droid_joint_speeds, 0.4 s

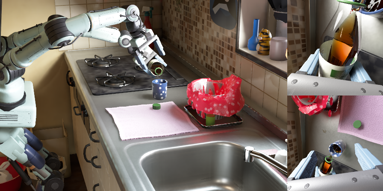R joints 42 37 73 75 -66 68 -86, 522 -262 201, 44 4 -90, -84 -35 -43, 94. L joints -57 74 -70 62 36 29 98, 605 -68 95, 70 3 -71, -71 5 -70, 66. Torso joints 277. Camera 11 -2014 706, 24 91 -34, 96 -26 -2

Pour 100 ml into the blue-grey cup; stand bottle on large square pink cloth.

[0.00, 0.00, 0.00, 0.00, 0.00, 0.00, 0.00, 0.00, 0.12, -0.27, 0.32, 0.06, 0.17, -0.06, -0.17, 0.35, 0.000]
